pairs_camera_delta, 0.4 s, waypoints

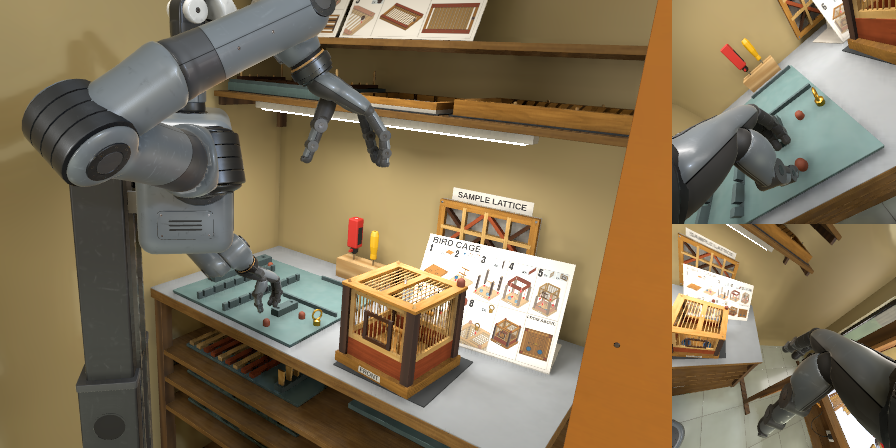R 12 -111 880, -6 96 29, 98 -1 22, 96, tips 17 -13 122, 29 106 123, 6 107 125, -18 107 121. L -198 232 1551, -4 95 31, -59 23 -77, 34, tips 17 -22 123, 26 -71 125, 6 -72 125, -13 -40 66. Camera 1588, 6 -96 -29

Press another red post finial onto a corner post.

R: position x=+1 y=+0 z=+0 thumb thumb_x=+0 thumb_y=+0 thumb_z=+0 index index_x=+0 index_y=+0 index_z=+0 middle middle_x=+0 middle_y=+0 middle_z=+0 ring ring_x=+0 ring_y=+0 ring_z=+0 | L: position x=-1 y=+10 z=+3 rotation rx=-0.1 ry=-0.1 rz=+0.1 grip=+1 thumb thumb_x=+0 thumb_y=+0 thumb_z=+0 index index_x=+0 index_y=+0 index_z=+0 middle middle_x=+0 middle_y=+0 middle_z=+0 ring ring_x=+0 ring_y=+0 ring_z=-1
